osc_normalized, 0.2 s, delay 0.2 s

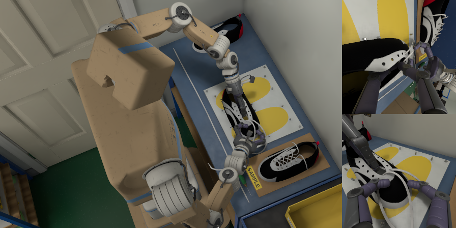R 423 -19 45, 64 62 -46, 64 -76 -12, 34, tips 0 -26 130, 0 25 131. L 411 52 64, -1 -68 -73, -4 -73 68, 0, tips 0 5 147, 0 -10 148. Base. Camera 51 -580 1660, 5 43 -90, 92 -37 -12

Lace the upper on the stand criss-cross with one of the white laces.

[0.001, -0.005, -0.004, 0.000, 0.000, 0.000, 0.45, 0.000, 0.000, 0.000, 0.000, 0.000, 0.000, 0.003, -0.073, 0.085, -0.010, 0.102, 0.101, 1.00, 0.000, 0.000, 0.000, 0.000, 0.000, 0.000, 0.000, 0.000, 0.000]
